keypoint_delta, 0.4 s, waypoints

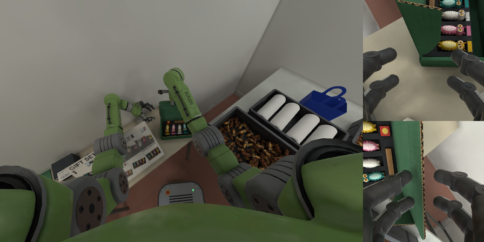R -41 596 531, -3 94 34, -8 -34 94, 24, tips 18 -20 147, 18 20 146, -18 20 146, -18 -19 147. L -211 700 492, 69 71 17, 12 12 -99, 62, tips 18 39 147, 18 -39 147, -18 -39 147, -18 39 147. Base. Head -5 58. Camera 1657, 0 85 53, 100 0 0

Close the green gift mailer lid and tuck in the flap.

R500515500499498505500501496t500500500i500500500m500500500r500500500 L500500500500501496499500505i500500499m500500500r500500500 B500500500
